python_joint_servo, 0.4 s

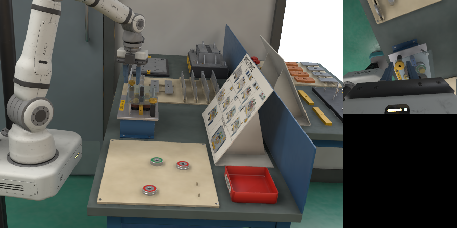R joints -55 9 112 0 60 149, 313 355 135, 0 -1 -100, 100 -6 1, 35. Torso joints 411. Base. Camera 641 -1261 685, -10 92 -38, 99 13 6
arm.servo_j([-0.955, 0.150, 1.949, -0.008, 1.044, 2.594])
arm.gripper.move(0.035)
torso.move(0.411)
base.move(0.000, 0.000, 0.000)

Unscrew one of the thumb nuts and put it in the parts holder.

arm.servo_j([-0.955, 0.152, 1.948, -0.008, 1.046, 2.723])
arm.gripper.move(0.000)
